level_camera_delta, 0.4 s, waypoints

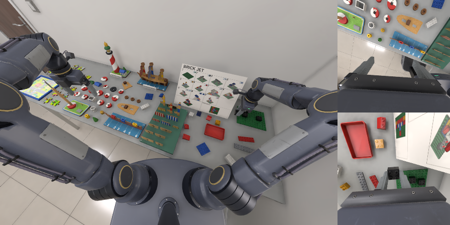R 447 592 410, 0 100 0, 35 0 94, 31. L -428 408 396, 0 100 0, 100 0 -6, 110. Base. Camera 716, 0 83 56, 100 0 0

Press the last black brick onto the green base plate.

R591550493500508499470 L500500500 B500500500
